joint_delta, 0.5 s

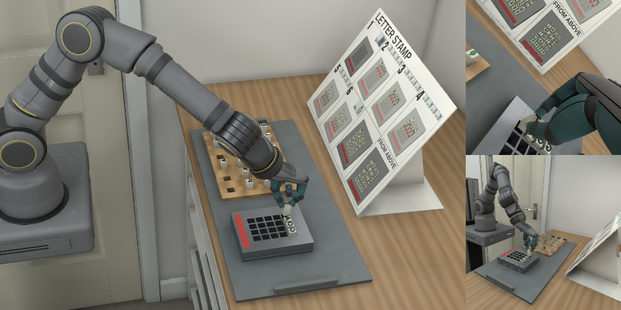R joints -3 30 -35 96 57 35 -62, 555 -167 75, 0 0 -100, 100 -3 0, 2, tips 13 29 104, 13 50 105, 6 37 53. Torso joints 534. Base. Camera 232 -1017 913, 19 76 -63, 98 -22 3

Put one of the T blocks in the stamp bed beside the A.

R526513528506531493445498t501510497i502490497m500500500 B500500500
